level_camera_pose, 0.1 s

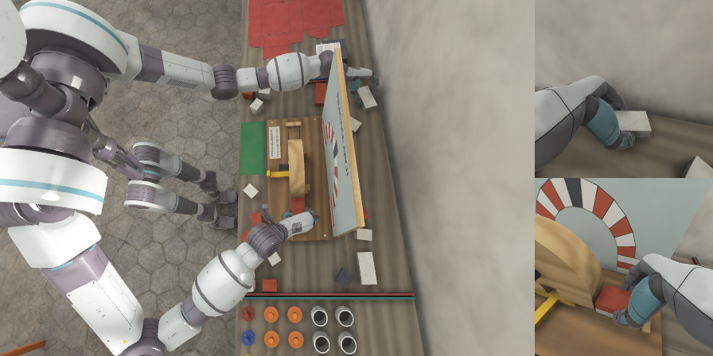R 15 946 151, -1 91 42, 100 0 2, 49, tips 21 22 153, 30 91 155, 6 91 155. L 344 998 692, 35 82 -46, -87 10 -48, 53, tips 22 -22 153, 30 -93 155, 6 -97 154. Base. Camera 1024, -11 95 30, 99 11 0
R504737288499591542600500502049t500500500i500500500m500500500 L586749423535582454413510452053t500500500i500500500m500500500 B500500500

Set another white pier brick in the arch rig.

R504737288499591541600500502035t501500500i499500500m500499500 L586749423535582454413510452037t501482497i500511498m500505499
